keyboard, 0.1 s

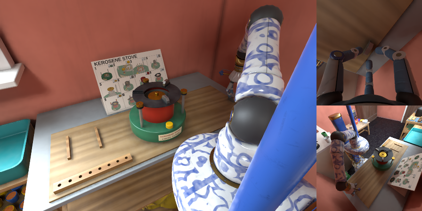R 423 529 839, 1 100 0, 87 -1 49, 36, tips 0 -26 146, 22 13 146, -22 13 146. Base. Camera 1366, -2 58 81, 100 3 0

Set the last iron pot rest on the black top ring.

> d1 f4 w1
